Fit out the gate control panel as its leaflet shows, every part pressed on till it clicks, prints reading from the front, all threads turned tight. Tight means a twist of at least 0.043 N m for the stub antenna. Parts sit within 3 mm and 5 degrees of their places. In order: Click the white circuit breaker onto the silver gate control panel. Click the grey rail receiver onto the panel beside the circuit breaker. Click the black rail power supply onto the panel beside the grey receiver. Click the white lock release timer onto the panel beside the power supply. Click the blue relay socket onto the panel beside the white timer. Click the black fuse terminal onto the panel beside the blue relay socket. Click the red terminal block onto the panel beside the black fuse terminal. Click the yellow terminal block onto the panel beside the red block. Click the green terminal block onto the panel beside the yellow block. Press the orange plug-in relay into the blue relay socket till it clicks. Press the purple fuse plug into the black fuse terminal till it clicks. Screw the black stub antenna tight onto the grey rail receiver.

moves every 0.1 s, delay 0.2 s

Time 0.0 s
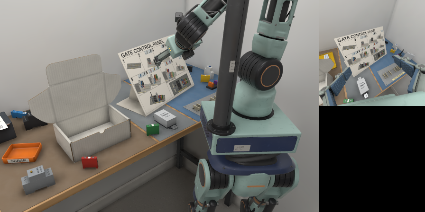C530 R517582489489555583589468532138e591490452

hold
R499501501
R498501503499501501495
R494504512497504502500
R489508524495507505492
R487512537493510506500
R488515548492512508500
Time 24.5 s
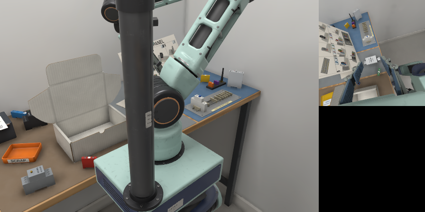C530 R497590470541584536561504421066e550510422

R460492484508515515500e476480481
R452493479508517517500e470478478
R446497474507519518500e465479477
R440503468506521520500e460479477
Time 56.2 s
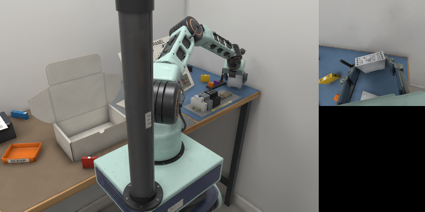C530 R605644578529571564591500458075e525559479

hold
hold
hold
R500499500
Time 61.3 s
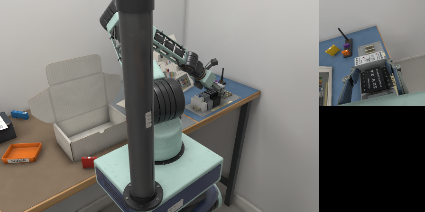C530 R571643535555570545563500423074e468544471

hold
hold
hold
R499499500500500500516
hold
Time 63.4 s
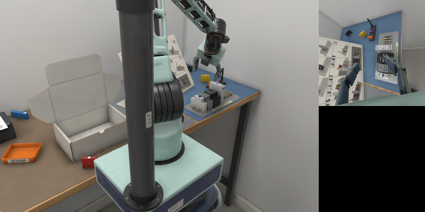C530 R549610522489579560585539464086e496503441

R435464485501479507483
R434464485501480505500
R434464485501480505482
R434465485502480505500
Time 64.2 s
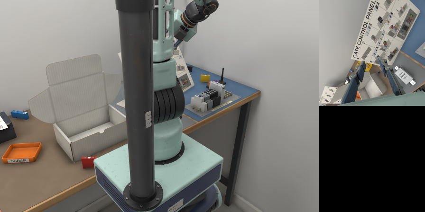C530 R494580508442572539581555519040e501491408

R427500500507479489500
R427505502508480486500
R426506502508479485500
R427507502508480486500
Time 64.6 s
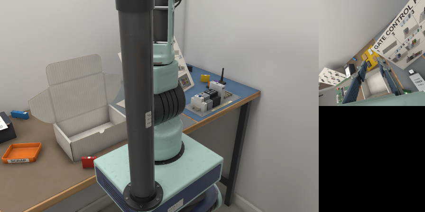C530 R464577506442577527578542547038e498491406

R427510502508480487500
R429513500508481488500
R432519497507484490500
R434528494505487494500
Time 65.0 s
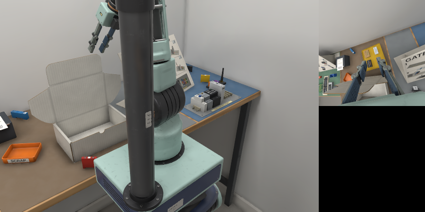C530 R432580506453586520566519573038e485493413

R437534493503488496500
R438538492503489498500e458519514
R438539490503490498500e458521513
R438539490503490498500e460524514
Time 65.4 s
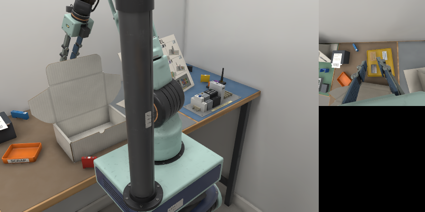C530 R403593503458589517550508586038e468500419

R441539492502490499500e461528514
R445540492502491499500e463530513
R448541492502492499500e465532513
R453541493501493499500e467534512
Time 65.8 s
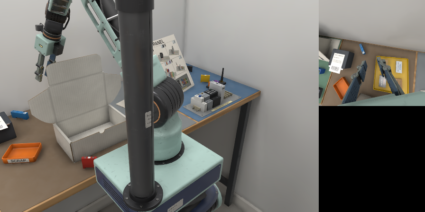C530 R377610499459590513536503593038e450512425

R457542495501494500500
R462540495501495500500
R473534497501497500500
R485525499
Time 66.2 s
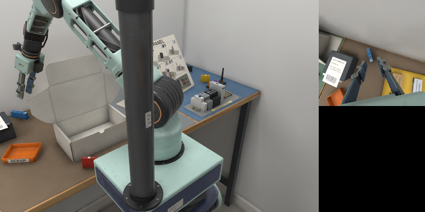C530 R357628495460591510526501596038e436527429

R495515501500500501500
R499507502
hold
hold
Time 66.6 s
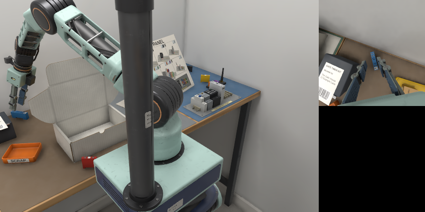C530 R350637494460591510524500597038e433533431

R501500500
hold
hold
hold
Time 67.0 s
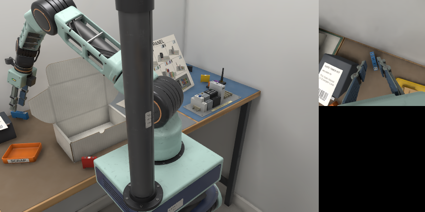C530 R350637494459591510524501597038e433533431

R500502501
R501505501501500500497
R501513502
R499520503500500500494
R497524504
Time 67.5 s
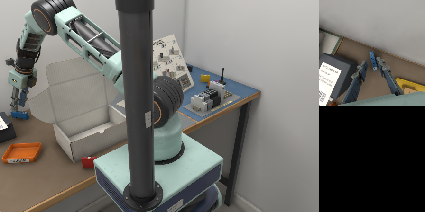C530 R351640495459591511524500597035e432534431

R495524502
R496515501
R498507501
R499503501
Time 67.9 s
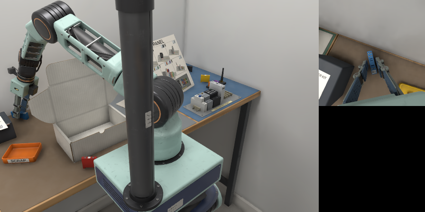C530 R349649496460591510524500597030e430541434

hold
R500500500
R500499500500500500478
hold
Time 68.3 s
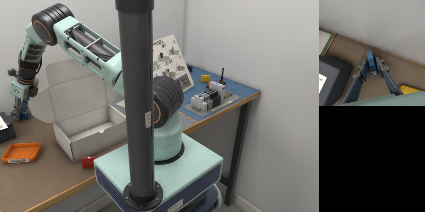C530 R349650496459591510524500597029e430541434

R500500500
hold
hold
hold
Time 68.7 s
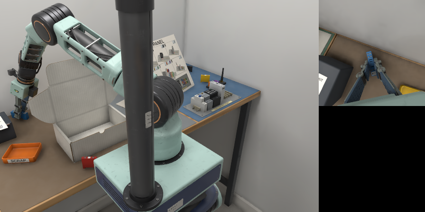C530 R349650496459591510524500597015e430541434

hold
hold
R500499500
R500497500
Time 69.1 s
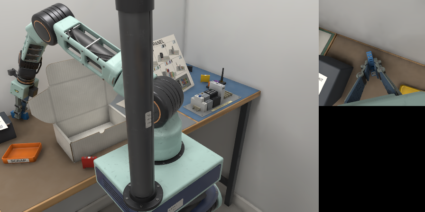C530 R349650496459591510524500597015e430541434

R502490498500501500500
R505483497499502500500
R511474495498505500500
R518467493497506500500
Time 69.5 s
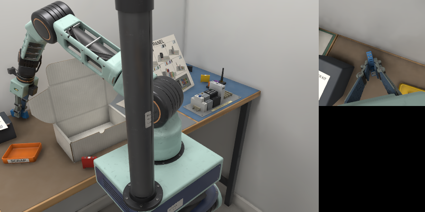C530 R350646495459591510526500597015e431538433

R526463494497507499500
R534465498496507499500
R538469502497506498500
R541471505498506498500
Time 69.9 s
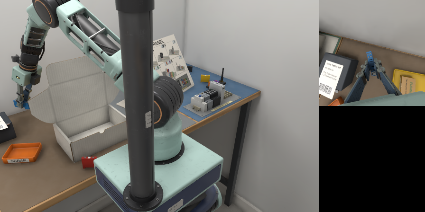C530 R360631493460591511535505593015e438524428

R543473506498506498500
R545474508498505498500
R545475509498505498500
R545475509498505498500
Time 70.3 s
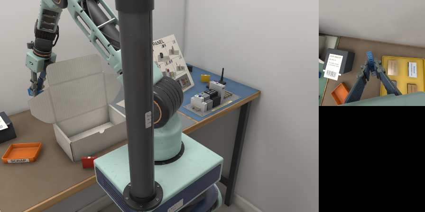C530 R379619496463592511543506590015e449513424

R543476508498504497500
R544476509498504497500
R544476509498505498500
R545476509498505498500
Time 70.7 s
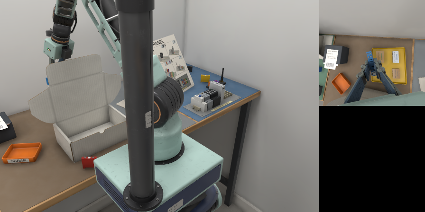C530 R397608500466593511549507587015e459505422

R546476508498505498500
R545477508498505498500
R545478507498504498500
R546479506499504498500
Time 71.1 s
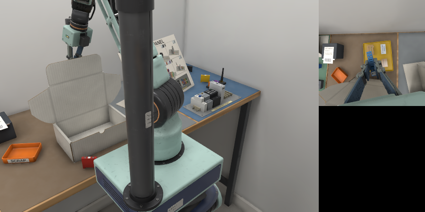C530 R417598503469594512556508582015e469500419

R546480504499505498500
R547481502499505498500
R549485498499505498500
R548490494499505498500
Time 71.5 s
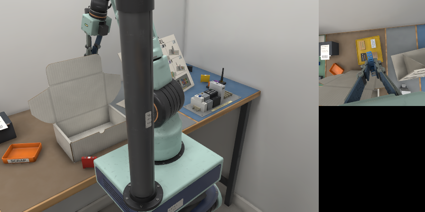C530 R437589505472595512562508578015e478496416

R549494491500505498500
R549499489501505499500
R549505489501506499500
R549510490501507499500
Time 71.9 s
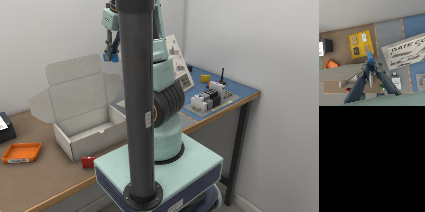C530 R458587502474596515567507573015e490492410

R547514493502507499500
R547516495503507499500
R547517498503507499500
R548518500503507499500
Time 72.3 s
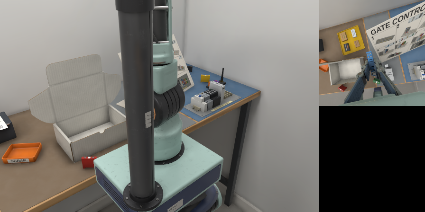C530 R479592499476595520575504566015e499491404

R547518502503508499500
R547518502503508499500
R548518503503507500500
R548519503503507500500
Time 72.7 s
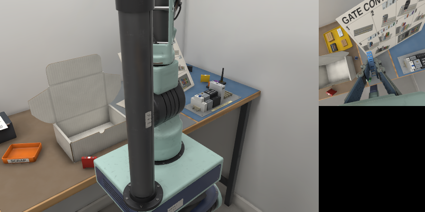C530 R500600499479594527582501557015e500491405

R548520503503508500500
R547519503503508500500
R547518503503507500500
R547518503503507501500
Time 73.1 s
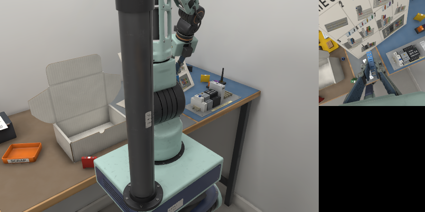C530 R520608501482592533588500548015e496493416

R540516502502506501500
R532513502502505501500
R520507501501503500500
R510503501501502499500
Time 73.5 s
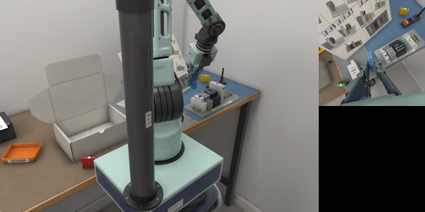C530 R538615502483591538592501540015e498497429

hold
R500500500
hold
hold
